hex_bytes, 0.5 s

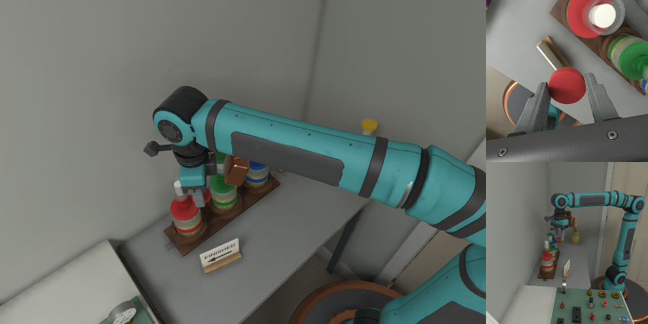R -108 554 417, 1 100 0, -6 0 100, 41. Camera 1595, -1 73 68, 100 2 0

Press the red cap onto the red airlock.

A53A007A1800800800B6F
